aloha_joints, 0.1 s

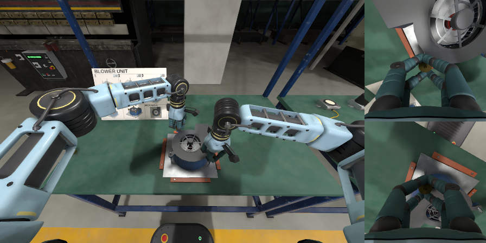R joints 83 45 -84 124 -94 94 145, 375 -120 110, 0 0 -100, -40 92 0, 0, tips 20 0 128, 19 7 133, -19 3 129, -19 -6 132. L joints 96 12 -99 72 -83 84 -141, 525 19 112, 0 0 -100, -94 35 0, 0, tips 19 0 127, 19 -8 132, -19 -2 129, -19 7 132. Torso joints 699. Base. Head 0 46. Camera 136 -1 550, 69 0 -72, 0 -100 0
[1.667, 0.211, -1.722, 1.262, -1.441, 1.473, -2.465, 0.00, 0.019, 0.000, 0.127, 0.019, -0.008, 0.132, -0.019, -0.002, 0.129, -0.019, 0.007, 0.132, 1.444, 0.786, -1.460, 2.163, -1.638, 1.641, 2.528, 0.00, 0.020, 0.000, 0.128, 0.019, 0.007, 0.133, -0.019, 0.003, 0.129, -0.019, -0.006, 0.132, 0.699, 0.000, 0.000, 0.000, 0.001, 0.800]

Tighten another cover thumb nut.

[1.657, 0.213, -1.710, 1.264, -1.453, 1.481, -2.829, 0.04, 0.018, 0.015, 0.131, 0.019, -0.015, 0.131, -0.019, -0.015, 0.131, -0.019, 0.015, 0.132, 1.448, 0.787, -1.464, 2.161, -1.634, 1.639, 2.899, 0.04, 0.019, -0.015, 0.131, 0.019, 0.015, 0.131, -0.019, 0.015, 0.131, -0.019, -0.015, 0.131, 0.699, 0.000, 0.000, 0.000, 0.003, 0.800]
